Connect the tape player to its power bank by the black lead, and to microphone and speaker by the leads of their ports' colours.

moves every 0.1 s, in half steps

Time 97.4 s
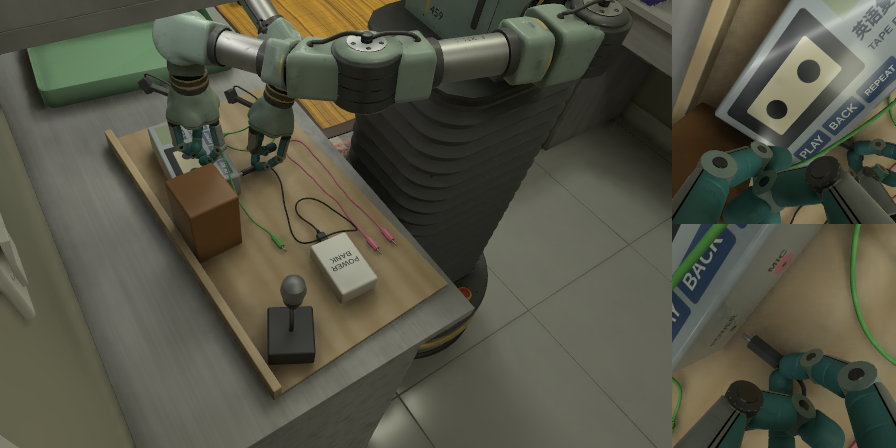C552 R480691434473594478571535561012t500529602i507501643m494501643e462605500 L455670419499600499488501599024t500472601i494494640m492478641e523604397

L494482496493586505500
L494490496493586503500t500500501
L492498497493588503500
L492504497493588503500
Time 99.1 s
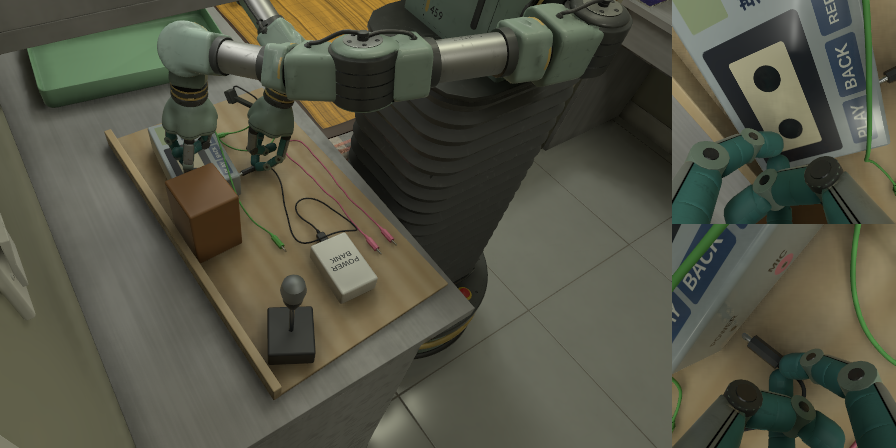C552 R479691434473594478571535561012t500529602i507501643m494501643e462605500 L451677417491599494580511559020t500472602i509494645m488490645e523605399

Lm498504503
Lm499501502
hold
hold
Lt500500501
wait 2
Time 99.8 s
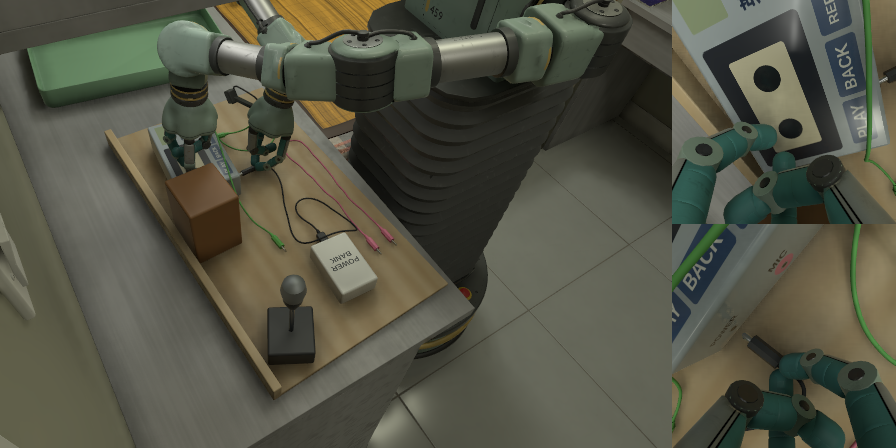C552 R479691434473594478571535561012t500529602i507501643m494501643e462605500 L451677417491599494580511559023t500472602i513493647m487492647e523605399

R505498496500508500500 L504506500502492499500
R507498491500516500500 L505514502501484497500
R507498486500522500500 L504524505503478497500
R507498486500524500500 L504524505503478497500
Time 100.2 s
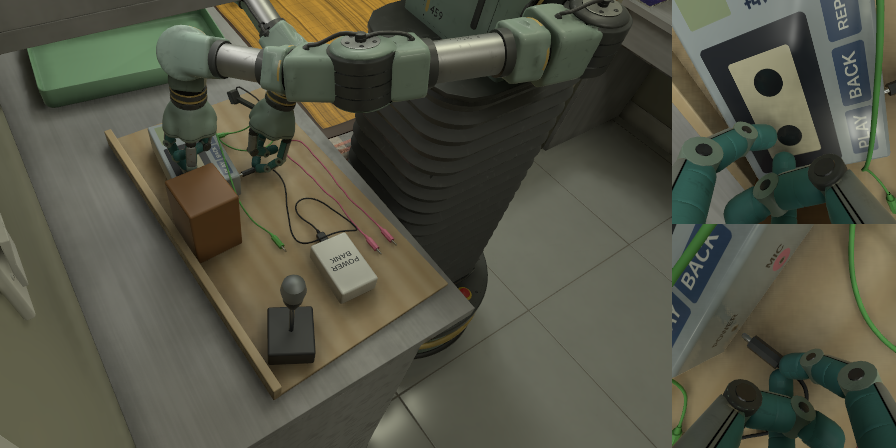C552 R480691433472594480576535555012t500529602i507501643m494501643e463606498 L451679418493600494575509565023t500472602i513493647m487492647e522607400

R506498489500518500500 L503518503503482497500
Li501499500
Li501497500m500499500
Li502496501m499499501
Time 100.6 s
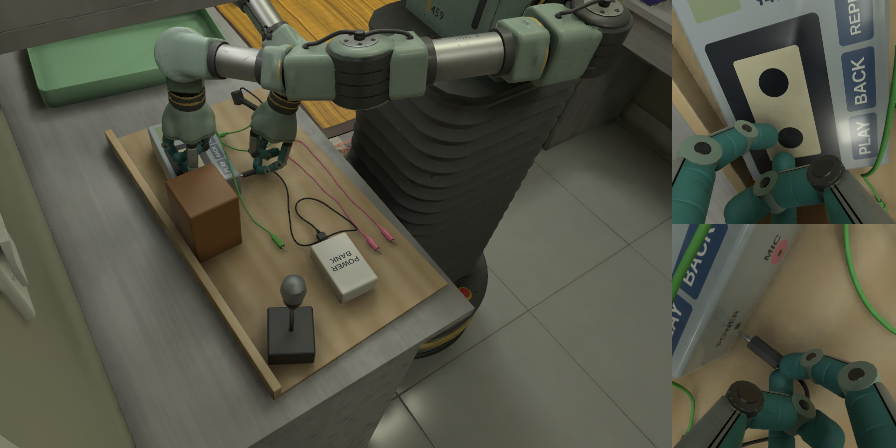C552 R481691432471594482579535550012t500529602i507501643m494501643e463607496 L451680418494600494571508570023t500472602i513494646m487492646e522608403

L507512501500500500500i502494502
Li501493503m498499502
Li501492504m497500503
hold
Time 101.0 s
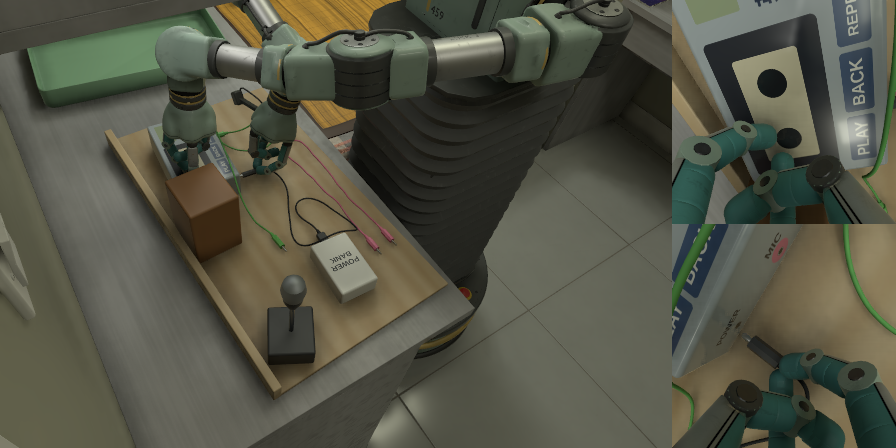C552 R481691432471594482579535550012t500529602i507501643m494501643e463607496 L451679418494600494571508570023t500472602i513493646m487491646e522608402

hold
hold
hold
hold
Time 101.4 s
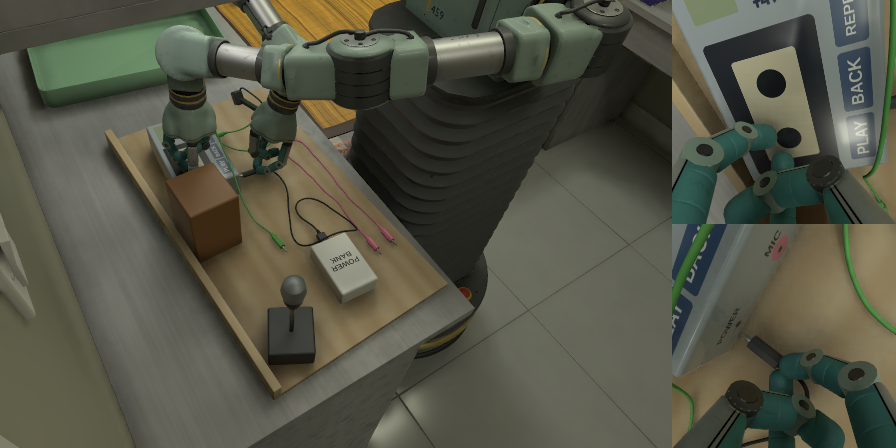C552 R480691432471594482579535550012t500528602i507501643m494501643e463607496 L451679418494600494571509570023t500472602i513492647m487491647e522608402

R498498501
R494498502500502500500
hold
R496498501
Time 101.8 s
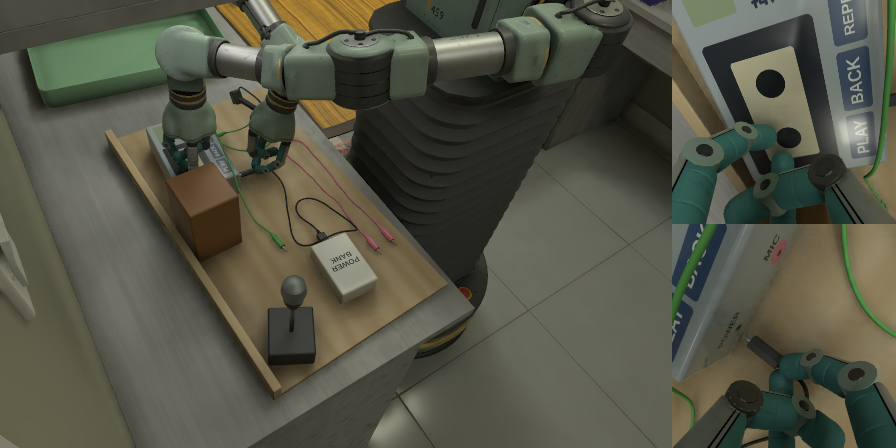C552 R480691432471594482580535550012t500529602i507501643m494501643e463607496 L451679418494600494571509570023t500472602i513492647m487491647e522608402

hold
hold
hold
hold
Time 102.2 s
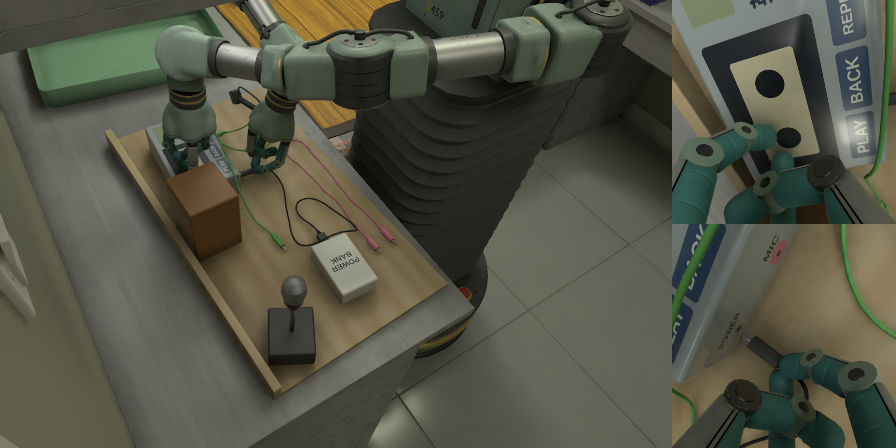C552 R479691432471594482580535550012t500529602i507501643m494501643e463607497 L451679418494600494571509570023t500472602i513492647m487491647e522608402

R498498501502496499500
R494496500502494499500e499490503
R491496499
R490496497
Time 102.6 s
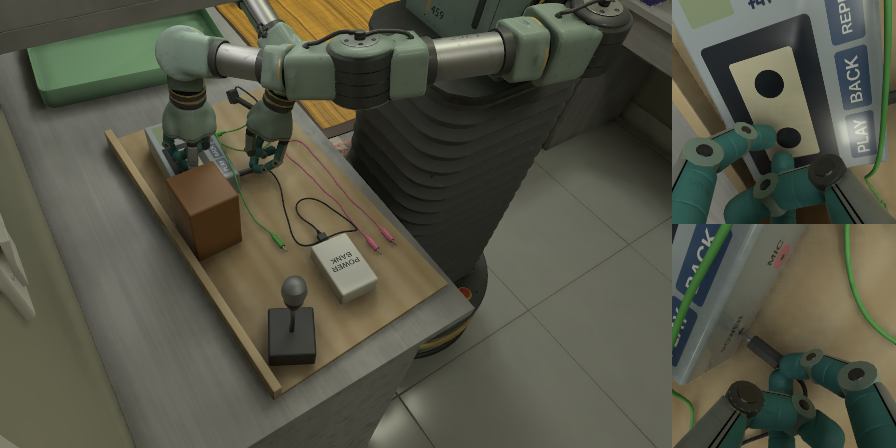C552 R479691432471594482579534552012t500529602i507501643m494501643e463606497 L451679418494600494571509570023t500472602i513492647m487491647e522608402

R491498495
R493498494
R496498495
hold
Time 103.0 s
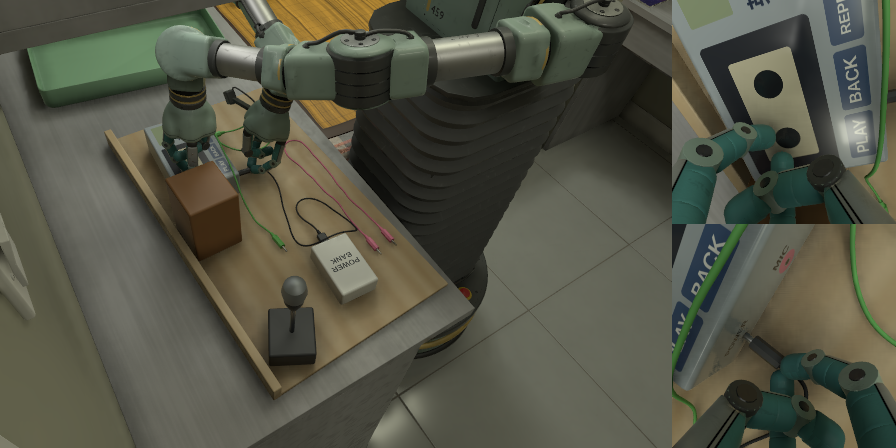C552 R477691432472594482579534552012t500529602i507502643m494502643e463606497 L451679418494600494571509570023t500472602i513491647m487491647e522608402

R499498496
hold
hold
hold
hold
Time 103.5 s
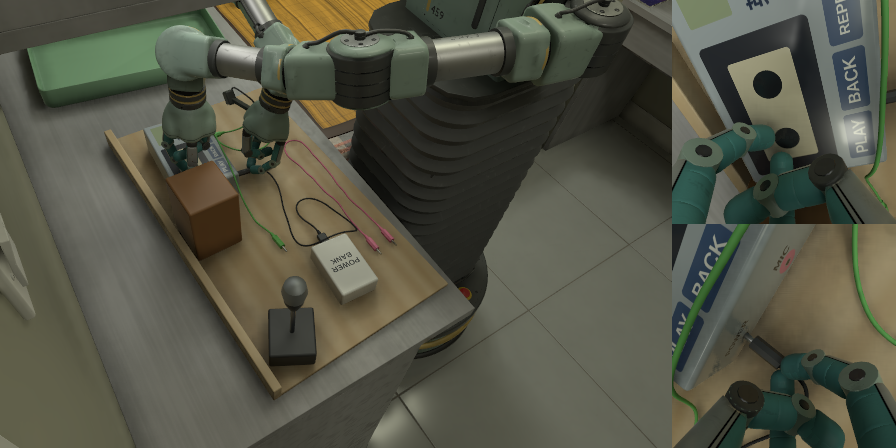C552 R477691431472594482579534552012t500529602i507503643m494502643e463606497 L451679418493600494571509570024t500472602i513491647m487490647e522608402

hold
hold
L508514499
R499498498 L508516499
R491498495 L511522500
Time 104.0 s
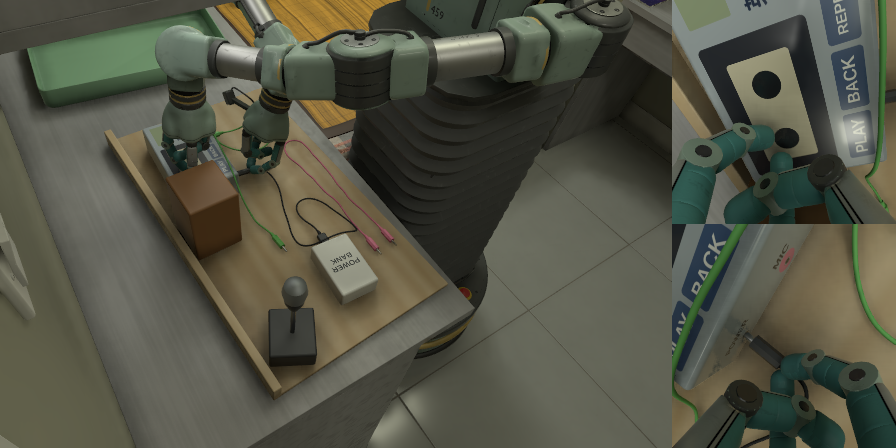C552 R477691431472594482579534552012t500529602i507503643m494502643e463605497 L451679418493600494571509570024t500472602i513490647m487490647e522608402

R486496493 L512524502
R483496490 L514526503i501503499m499503499
R480494489 L514526503i501505498m498506498
R480494487 L515526505i501509497m497509497
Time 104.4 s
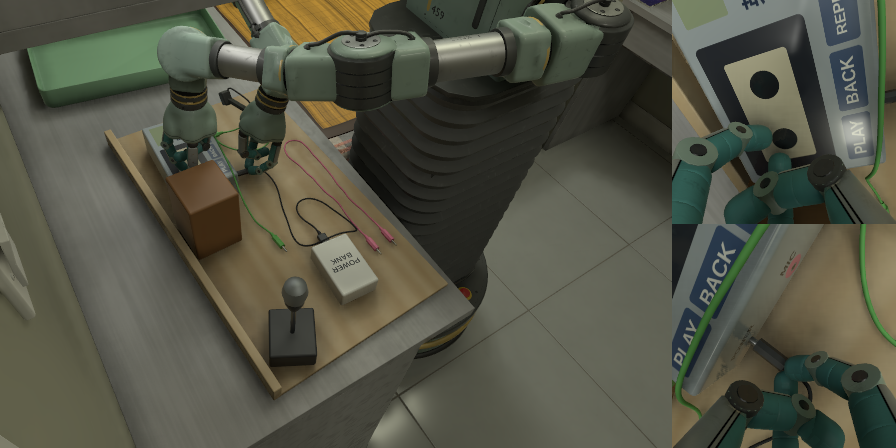C552 R476691431472594482579533552014t500529602i507506643m494505644e463605497 L451679418492599493571510570025t500472602i514489647m488489646e522608402

R479494485 L517524506i500511497m496511498
R479492485 L520522507i499514498m495511500
R478492483 L520520507i499518500m495506503
R476490484 L521520509
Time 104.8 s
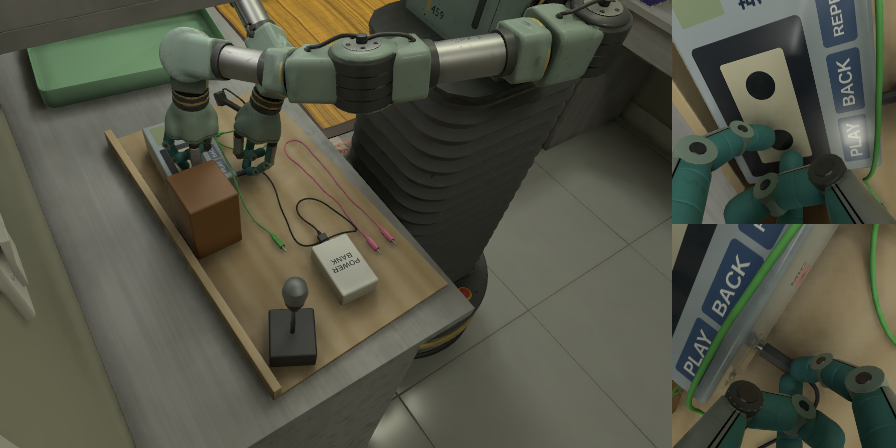C552 R474691430473595483579532552019t500529602i507510645m494510644e463605497 L452680418492599494571510570023t500472602i514492645m487499644e522608400

R475490482 L521520509i499501502m500491503
R473490481 L521522509i500497502m500485503
R473492481 Li501495502m499480503
Rt500500501 Li502498502m498481503
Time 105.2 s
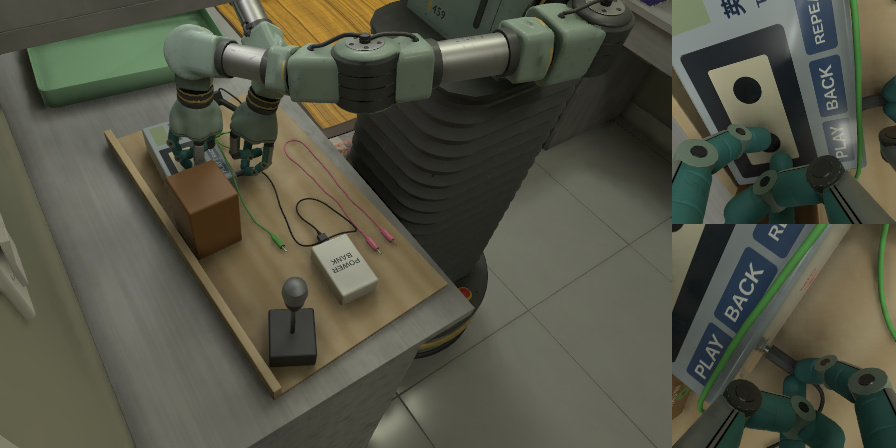C552 R472690428473595483579532552023t500529602i508514645m493513645e463605497 L454679420493600494571510570026t500472602i513487647m488488646e523607399

R482496488 Li502505502m497485503
R497502499 L501524493i503511501m494494503
R509504507t500500499 L496520491
R520506513 L494512490
